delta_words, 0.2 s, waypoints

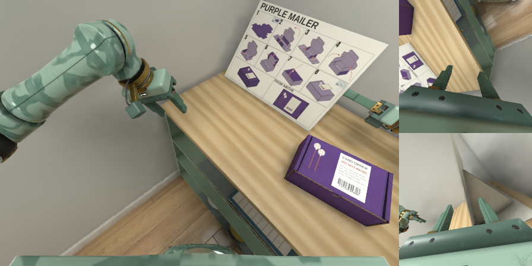R 457 361 396, -66 0 76, 65 50 57, 60. L -76 345 317, 39 91 15, -92 37 15, 60. Base. Head 0 55. Camera 1306, 0 82 57, 100 0 0

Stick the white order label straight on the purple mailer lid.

R right 11 up 8 near 25 tipaway 0 L right 0 B500500500
